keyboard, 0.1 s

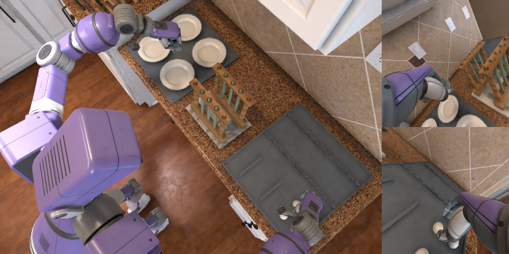R 366 1053 54, 0 100 0, 68 0 73, 38, tips 15 21 124, 24 73 125, 7 74 125, -10 40 66. L -94 814 598, 19 98 4, -96 19 -21, 0, tips 35 -65 102, 21 -42 63, 6 -40 64, -10 -38 59. Base. Camera 1118, -5 94 33, 100 5 0

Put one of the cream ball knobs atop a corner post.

-
